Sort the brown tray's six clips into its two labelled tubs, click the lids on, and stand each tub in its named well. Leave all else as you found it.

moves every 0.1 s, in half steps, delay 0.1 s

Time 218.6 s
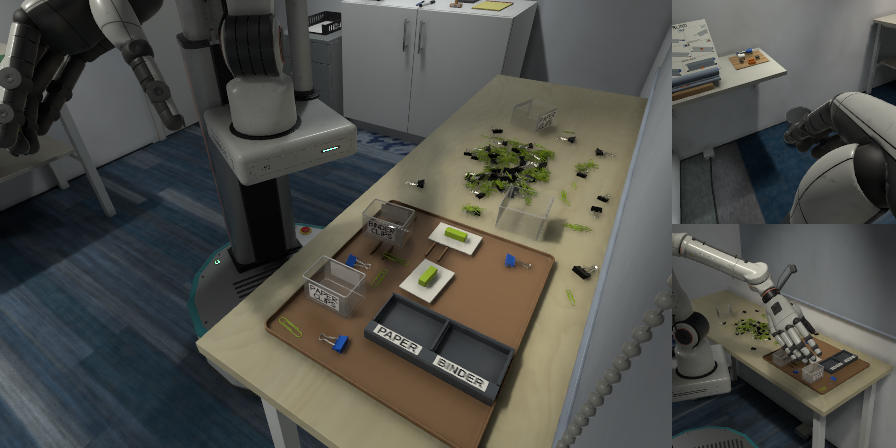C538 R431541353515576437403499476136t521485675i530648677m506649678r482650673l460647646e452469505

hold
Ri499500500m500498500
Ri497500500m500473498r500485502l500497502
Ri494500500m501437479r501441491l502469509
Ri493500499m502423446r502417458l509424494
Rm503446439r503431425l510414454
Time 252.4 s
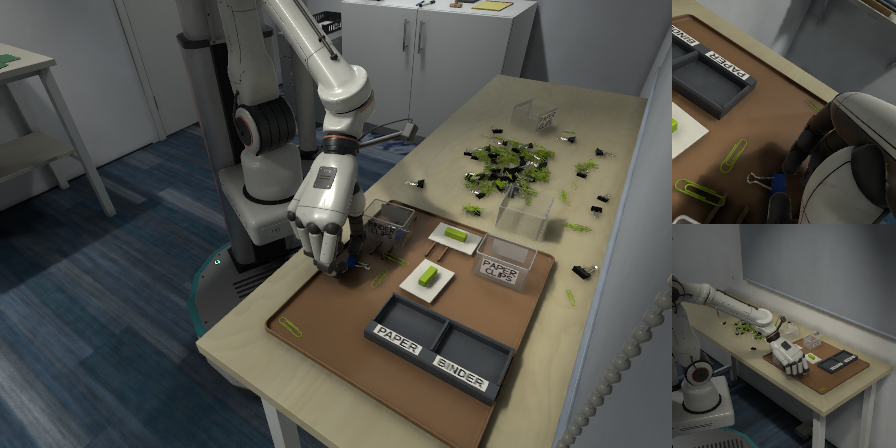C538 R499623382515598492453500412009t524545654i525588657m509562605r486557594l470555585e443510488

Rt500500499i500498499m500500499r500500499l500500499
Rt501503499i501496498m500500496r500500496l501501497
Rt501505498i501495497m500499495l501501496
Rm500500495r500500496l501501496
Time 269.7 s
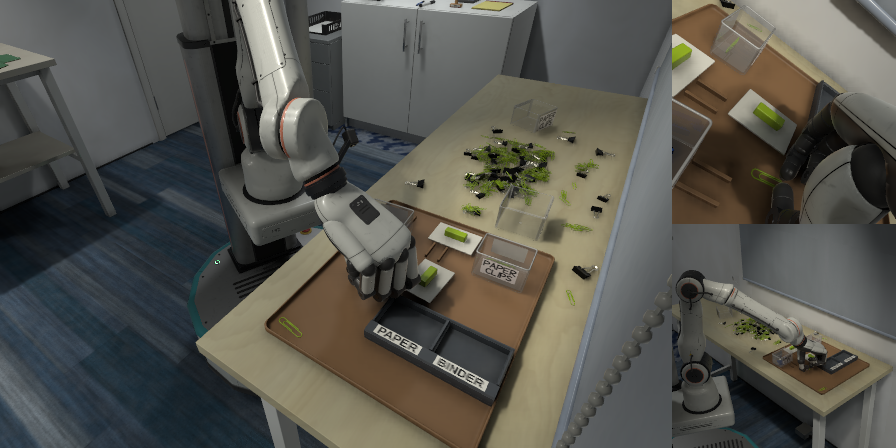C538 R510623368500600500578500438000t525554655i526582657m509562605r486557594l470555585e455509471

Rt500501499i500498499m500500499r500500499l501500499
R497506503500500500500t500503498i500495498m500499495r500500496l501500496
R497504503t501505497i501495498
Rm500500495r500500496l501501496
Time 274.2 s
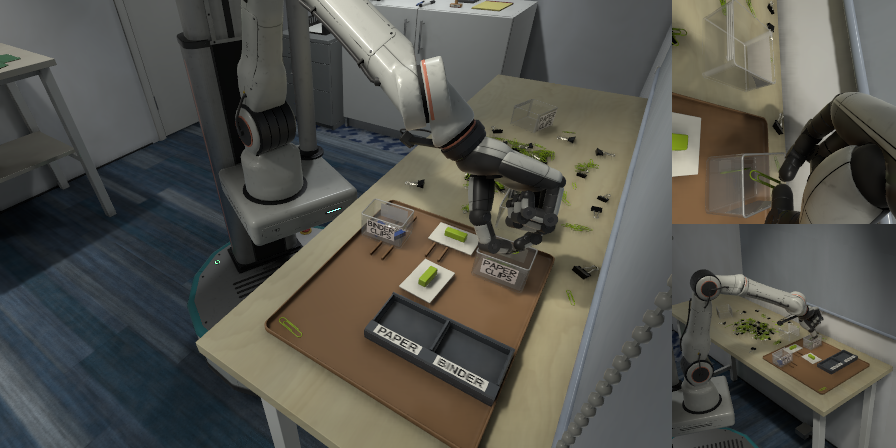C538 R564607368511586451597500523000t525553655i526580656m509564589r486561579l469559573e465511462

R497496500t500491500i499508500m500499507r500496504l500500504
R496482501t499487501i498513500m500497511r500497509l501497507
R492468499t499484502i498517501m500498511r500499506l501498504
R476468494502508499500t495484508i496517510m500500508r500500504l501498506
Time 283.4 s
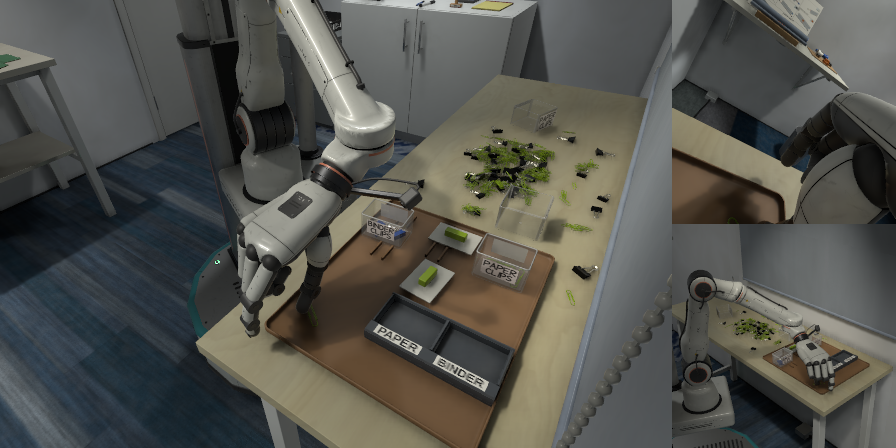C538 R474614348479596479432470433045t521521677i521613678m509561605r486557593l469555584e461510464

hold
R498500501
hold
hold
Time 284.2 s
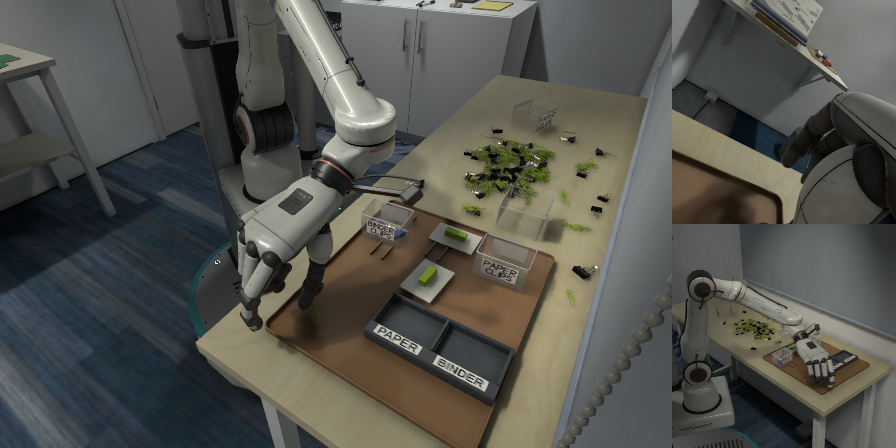C538 R473611348479596479432471433037t522524671i522604665m509561605r486557593l469555584e460510465

R505470503503510495500t499504492i502491491
R514482507506518492500t501505491i502490499
R519492510511526488500t502510493i501488500
R523498511512528484500t502512494i501490500
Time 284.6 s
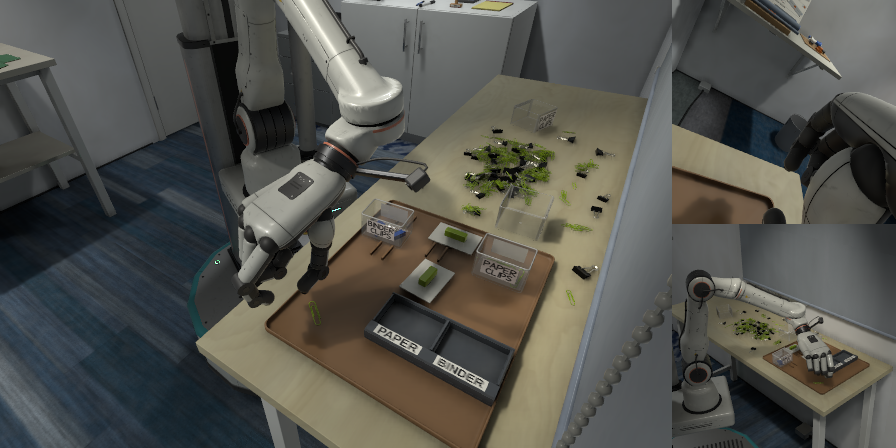C538 R476607349483598486422478441022t523533656i525591657m509561605r486557593l469555584e461510463

R525502510512530484500t501509498i500495500
R525504510511530482500i501497500
R523508511511530482500t500507500i500498500
R519510513510528484500t500498499i500498499
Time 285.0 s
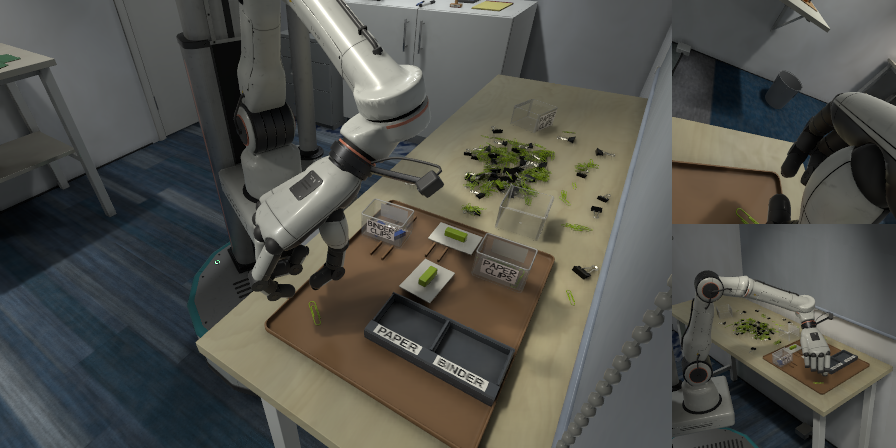C538 R482608352494600496409493460009t524543655i525585657m509561605r486557593l469555584e465512457

R514514509505520488500t500500499i500496498m500500498r500500498l501501498
R511518506503512492500t500503500i500499500m499500500r500500501l501500500
Rt500506501i500501501
Rt500501501i500501501
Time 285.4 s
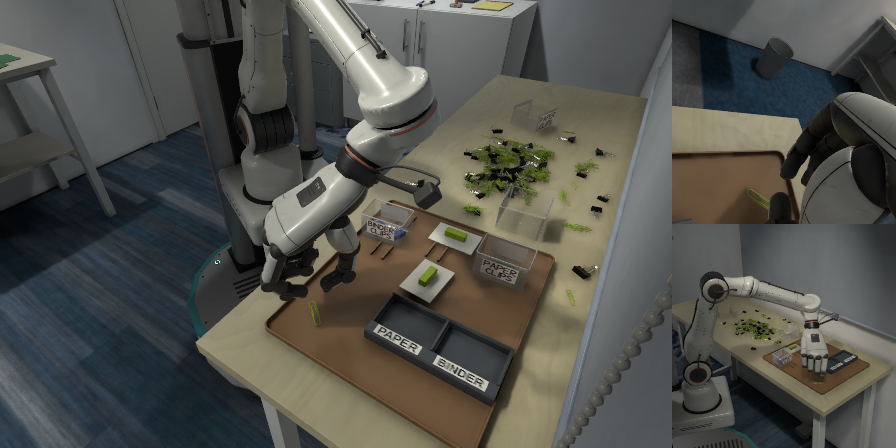C538 R485611354500600500405500469005t524546654i525584656m509561605r486557594l470555584e466513454

Rt500502499i500498499m500501499r500500499l500500499
R498500501t500502500i499500500m500501501r499500500l500501500
Rt500502499i500499499m500501500
Rt500501500i500501500m500500501r500500501l500500501
R498512501500502500500
R497534503500504500500
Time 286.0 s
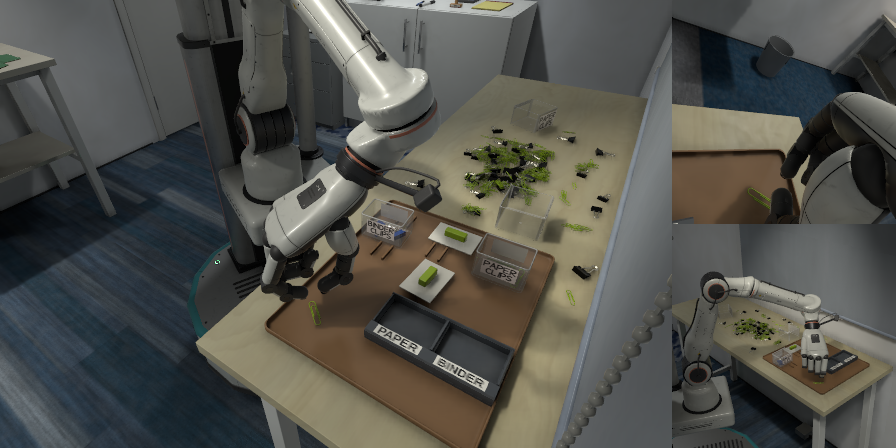C538 R485611354500600500405500469003t524548654i526584656m509562605r486557594l470556585e467513453

R497548503500506500500
R497550503500506500500
R496542501500504500500
R496534501
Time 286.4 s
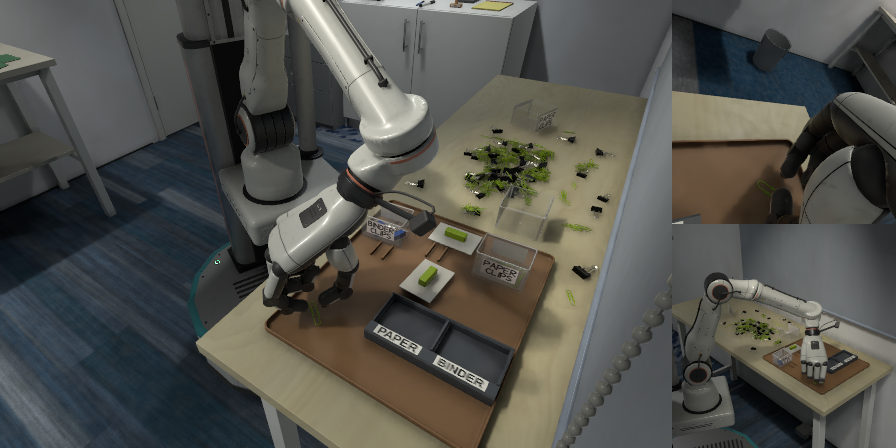C538 R485621354500600500404500473004t524548654i526585656m509562605r486557594l470556585e469515449

R498520501
R501510502
R501510502t501501500r500500499
Rt501503499i500498500m500500497r500500497l501500497
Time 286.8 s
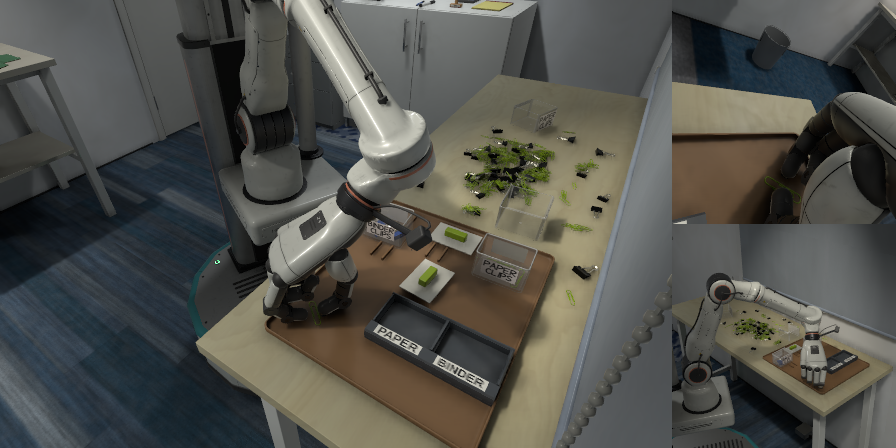C538 R484624354500600500403500474003t524549654i526584655m509562605r486557594l470556585e469515449

Rt501505498i501496499m500500495r500500496l501501496
Rt501505499r500500496
Ri500497500m500500495r500500496l501501496
Rm500500496r500500496
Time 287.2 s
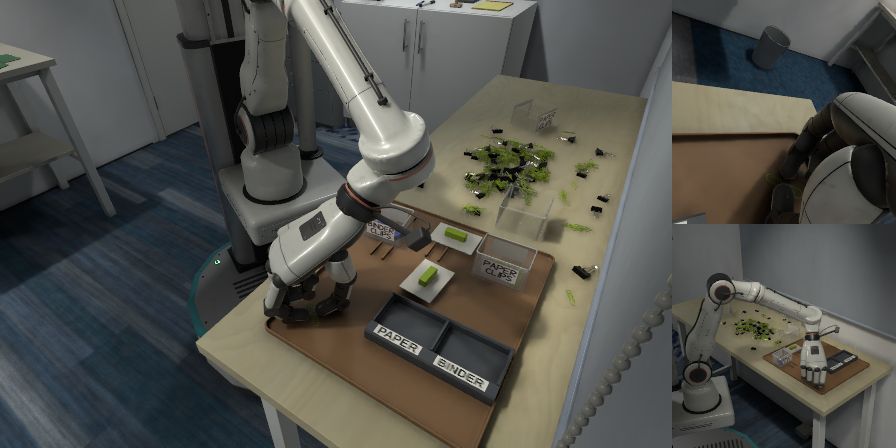C538 R484624354500600499403500474000t525553652i526582654m509562600r486557589l470557580e469515448

Rt500502500i500498500m500500496r500500496l501501497
Ri500497500m500500496r500501496l500501497
Rm500500496r500501496l500501497
Rm500500496r499501496l500501497
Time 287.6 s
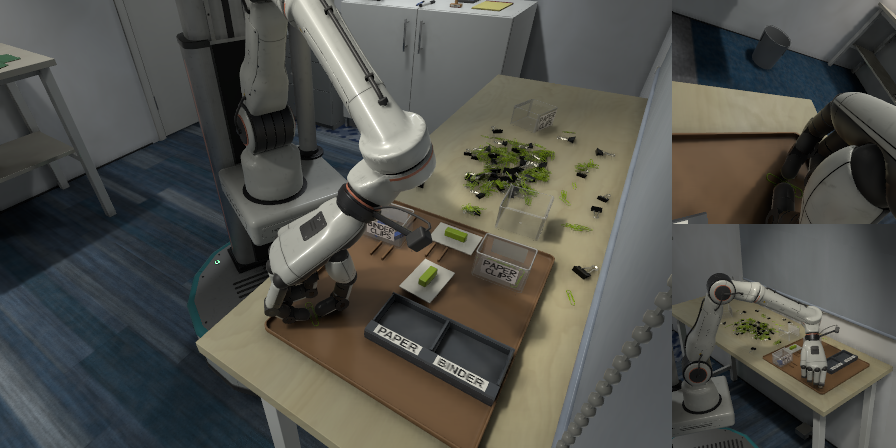C538 R484624354500600500403500474000t525553652i526582654m509562594r486558584l470558576e469515448

R500502503t500502500m500501496r499501497l500501497
R500492503r499501497l500501497
R508478503t500503499i500497500m500502498r500502498
R521464506i501496500
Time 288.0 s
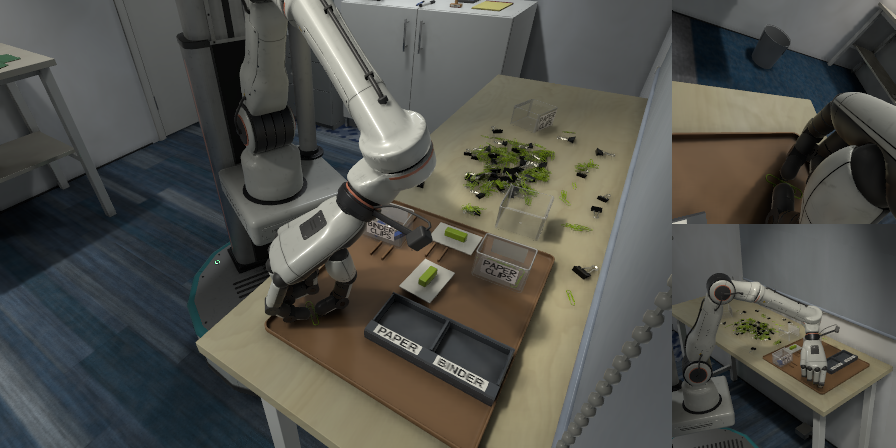C538 R485622354500600500403500474000t524553653i526581655m509563590r486559580l469559573e469515449

R543460513494500500500t501504499m500501499r500502499
R565460520487500498500r499502499
R583460525482500495500t501505499i501495498
R593464527482502495500
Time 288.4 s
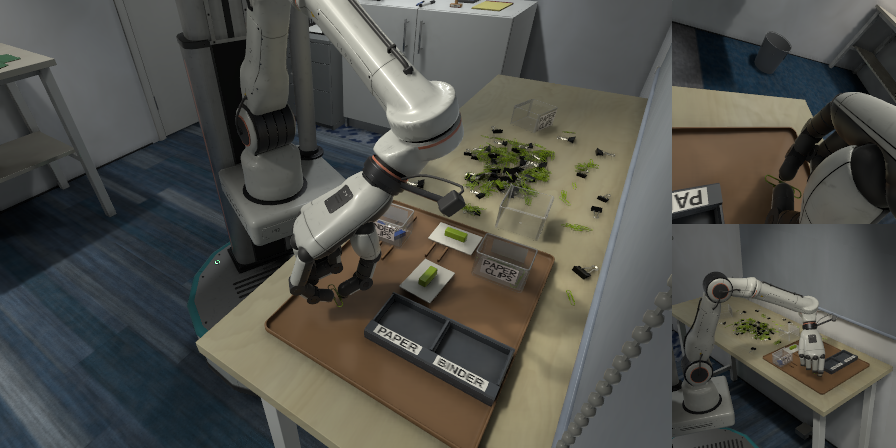C538 R499614357502600491403499474000t525553654i526581656m509564589r485561579l469559572e470513454

R596470527482500495500
R599472528481500493500t500506498
R597474529482500492500
R597478529482500492500
